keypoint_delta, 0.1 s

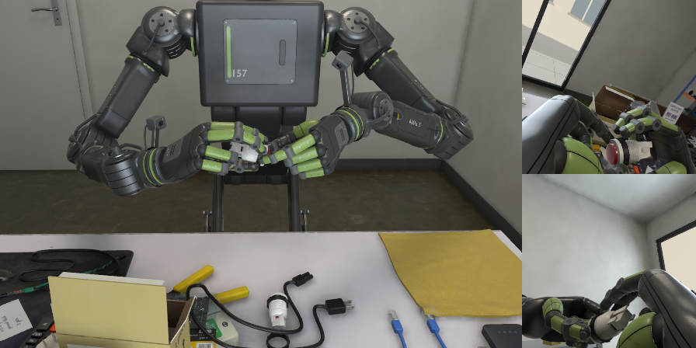R -9 267 648, 97 22 3, 20 -82 -54, 43, tips 15 18 124, 24 76 126, 7 76 125, -10 40 66, -21 39 60. L 12 267 650, -94 32 -10, -7 12 99, 14, tips 17 -28 124, 16 -69 125, 7 -45 63, -10 -43 56, -22 -42 51. Camera 499, 0 42 91, 100 -1 0

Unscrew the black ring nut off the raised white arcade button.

R500500499501494498499506506t500505500i500494500m500495500r500500500l501500499 L501500499501498489499502516t503476492i503523493m500501501r500500500l501500501
